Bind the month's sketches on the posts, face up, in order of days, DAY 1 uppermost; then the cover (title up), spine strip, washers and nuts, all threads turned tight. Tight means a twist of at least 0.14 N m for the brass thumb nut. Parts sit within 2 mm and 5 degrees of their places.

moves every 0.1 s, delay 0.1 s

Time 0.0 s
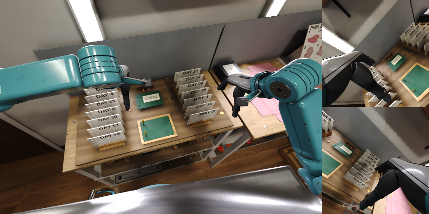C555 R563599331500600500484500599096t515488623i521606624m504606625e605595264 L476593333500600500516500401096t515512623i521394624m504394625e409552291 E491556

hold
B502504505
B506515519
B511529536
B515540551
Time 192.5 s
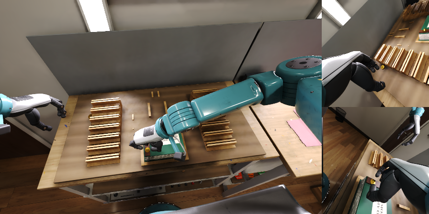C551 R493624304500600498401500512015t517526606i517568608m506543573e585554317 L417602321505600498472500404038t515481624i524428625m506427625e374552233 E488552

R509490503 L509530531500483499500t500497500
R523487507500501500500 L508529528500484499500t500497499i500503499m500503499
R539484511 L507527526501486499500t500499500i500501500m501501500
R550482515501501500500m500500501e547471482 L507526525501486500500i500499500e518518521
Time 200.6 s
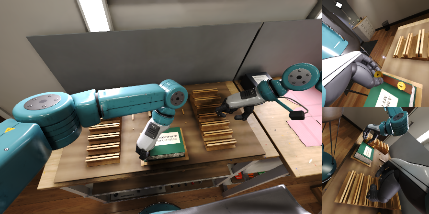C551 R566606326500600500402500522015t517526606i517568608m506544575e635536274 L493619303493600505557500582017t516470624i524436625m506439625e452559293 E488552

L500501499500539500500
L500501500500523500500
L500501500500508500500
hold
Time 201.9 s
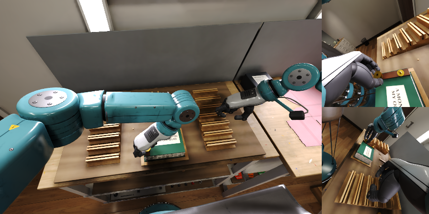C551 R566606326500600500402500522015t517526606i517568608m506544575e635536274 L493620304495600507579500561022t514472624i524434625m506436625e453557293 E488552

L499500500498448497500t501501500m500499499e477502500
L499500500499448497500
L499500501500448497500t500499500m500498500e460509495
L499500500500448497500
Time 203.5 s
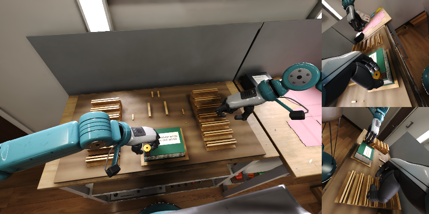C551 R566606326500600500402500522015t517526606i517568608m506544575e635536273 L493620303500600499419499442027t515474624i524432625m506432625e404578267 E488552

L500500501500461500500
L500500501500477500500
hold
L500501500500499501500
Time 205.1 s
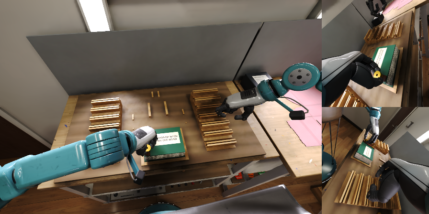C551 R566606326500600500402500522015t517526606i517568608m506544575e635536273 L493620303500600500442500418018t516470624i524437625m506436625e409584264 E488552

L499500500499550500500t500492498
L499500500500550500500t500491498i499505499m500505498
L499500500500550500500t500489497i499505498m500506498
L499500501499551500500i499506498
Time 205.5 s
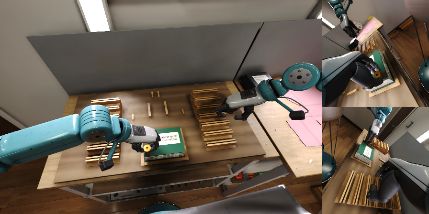C551 R566606326500600500402500522015t517526606i517568608m506544575e635536273 L493620303499600500403499475018t516469624i524437625m506436625e403572271 E488552

L500500501499552500500
L500500500500552500500
L500500500500551500500
L500500500500551500500
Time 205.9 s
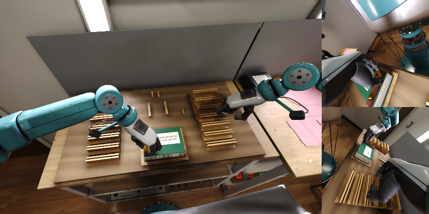C551 R566606326500600500402500522015t517526606i517568608m506544575e635536273 L493620304500600500412500548018t516469624i524437625m506436625e413566281 E488552

L500500500500552500500
L501500500500552501500
L501500500500551501500t499491498i499505499e545487514
L501500500500551500500t499492498i499504499m500505498
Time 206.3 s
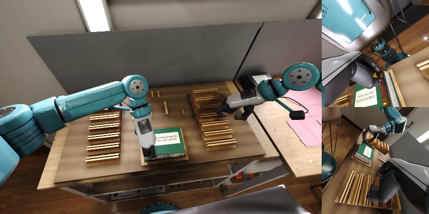C551 R566606326500600500402500522015t517526606i517568608m506544575e635536273 L493620304500600500470500595018t516469624i524437625m506436625e432564290 E488552

L500500500501551500500t499490497i499505498
L501500500501551500500t499492497m500504498
L501501500501551500500t499490497m500505498e525487504
L501500500500550500500t499492498i499504499m500504498
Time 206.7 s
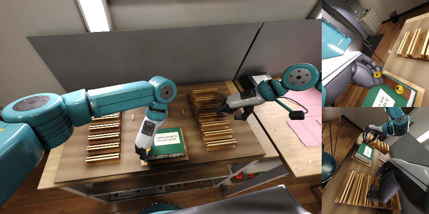C551 R566607326500600500402500522015t517526606i517568608m506544575e635536274 L493620304500600500544500590018t516470624i524437625m506436625e447559293 E488552

L501500500500544500500t499491498i499505499m500505498
L500500500500536500500t499492498i499504499e505500500
L500500500500521500500t499491497i499505498
L500500500500507500500t499493498i499503499m500504499
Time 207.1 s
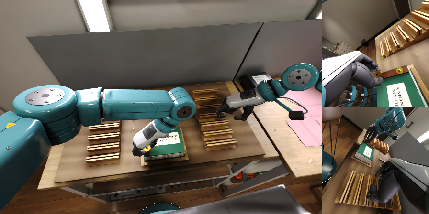C551 R566607326500600500402500522015t517526606i517568608m506544575e635536274 L493620304500600500590500544018t516470624i524437625m506436625e452556294 E488552

hold
hold
L500500500500498500500t499496499i500502499m500502499
L500500500500496500500t501500500i500501500m500500499
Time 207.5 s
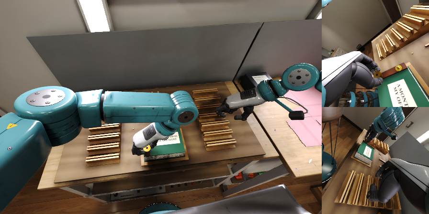C551 R566607326500600500402500522015t517526606i517568608m506544575e635536274 L493620304500600500592500538018t515470624i524437625m506436625e452556294 E488552

L500500500500492500500t500501500i500499500m500499500
L500500500500486500500t500502500i500498500m500498500
L500500500500471500500t500502500i500498500m500498500
L500500500500456500500
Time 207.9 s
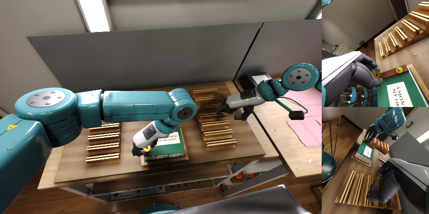C551 R566607326500600500402500522015t517526606i517568608m506544575e635536274 L493620304500600500587500550022t515471624i524435625m506434625e452557293 E488552

L499501500500449500500e483505499
L499500500500448500500i500499500
L500499500500448500500t500501500e469506497
L499500499500448500500i500499500m500499500
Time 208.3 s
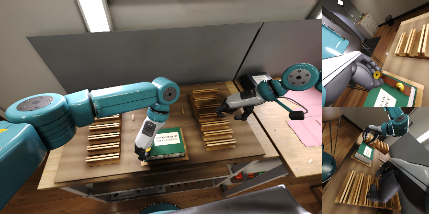C551 R566607326500600500402500522015t517526606i517568608m506544575e635536274 L493620304500600500534500594024t515473624i524434625m506433625e446560292 E488552

L499500500500448500500i500499500
L499500500500448500500e456511486
L500500500500448500500
L500500499500447500500t500501500
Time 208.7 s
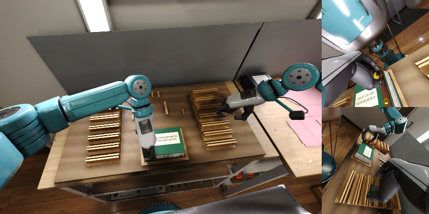C551 R566607326500600500402500522015t517526606i517568608m506544575e635536273 L493620304500600500458500591026t515473624i524433625m506432625e429565288 E488552

L499500499500447500500
L499500499500448499500
L500500499500448499500
L501500499500448500500
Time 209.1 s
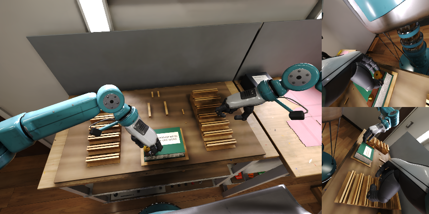C551 R566607326500600500402500522015t517526606i517568608m506544575e635536274 L493620304499600500406499534027t515474624i524433625m506432625e411569278 E488552

L501500499500448500500e485516476
L501500499500448499500
L501501500500447499500
L501500501500448500500
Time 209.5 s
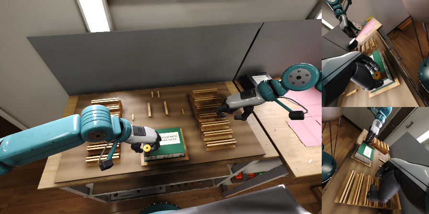C551 R566607326500600500402500522015t517526606i517568608m506544575e635536274 L493620303499600500409499459027t515474624i524433625m506432625e404576268 E488552

L500500501500453500500
L500500501501461500500
L500500501501477500500
L500500500500492501500
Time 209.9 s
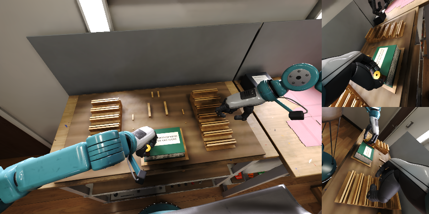C551 R566607326500600500402500522015t517526606i517568608m506544575e635536274 L493620303501600500455500410027t515474624i524433625m506432625e412588263 E488552

hold
hold
hold
hold
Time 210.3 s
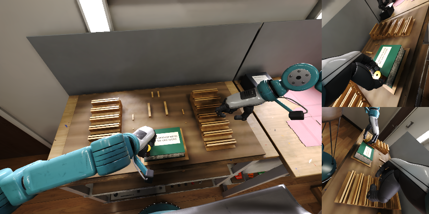C551 R566607326500600500402500522015t517526606i517568608m506544575e635536274 L493620303500600500462500408027t515474624i524433625m506432625e414589263 E488552

L500501500500501500500t500496500i500504500m500504500
hold
L500500500500502500500i500504500m500504500
L500500500500503500500t500497500i500504500m500499500
L500500500500504500500t500502500i500505500m500499500
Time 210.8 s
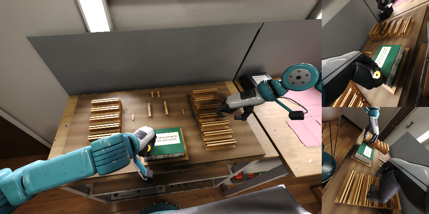C551 R566607326500600500402500522015t517526606i517568608m506544575e635536274 L493620303500600500460500408021t515471624i524436625m506435625e414589263 E488552

L500500500500506500500t500498500i499501500m500502500
L500500500500513500500t501493499i499502499m500505499
L499500500500521500500t501493499
L499501500500534500500t500495499m500503499
